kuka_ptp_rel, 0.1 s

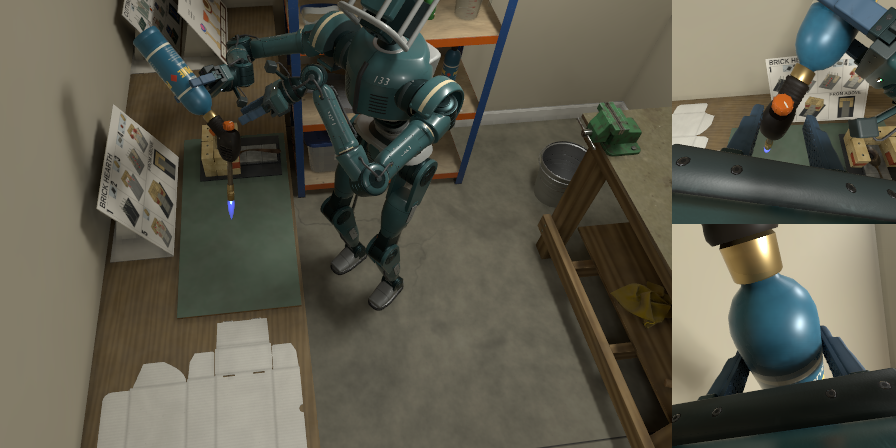R joints 65 50 -51 118 -10 -49 -53, 593 -197 499, 94 14 32, -34 55 76, 72. L joints 81 7 -46 106 39 -93 20, 514 -59 462, 76 -45 -46, -62 -72 -32, 46. Torso joints 474. Base. Camera 1103 895 1478, -42 -42 -80, -73 68 2

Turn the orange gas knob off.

R: PTP_REL {A1 0.00, A2 0.02, A3 0.01, A4 0.05, A5 0.01, A6 -0.03, A7 0.00}
R: GRIP(54.7)
L: PTP_REL {A1 -0.35, A2 -0.51, A3 -0.58, A4 -1.85, A5 -0.71, A6 1.66, A7 -0.68}
